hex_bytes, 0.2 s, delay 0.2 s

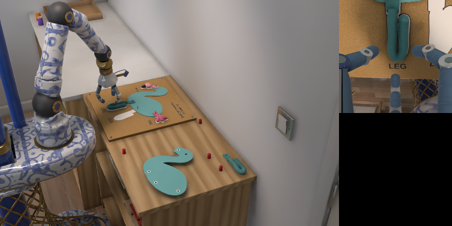R -294 1082 1723, 4 99 9, -16 10 -98, 60, tips 0 -38 147, 33 19 147, -33 19 147. Base. Camera 1151, -1 56 83, 100 2 0

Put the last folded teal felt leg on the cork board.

7FE7F07C98A48427FD93A800800800800800800800800800800800800
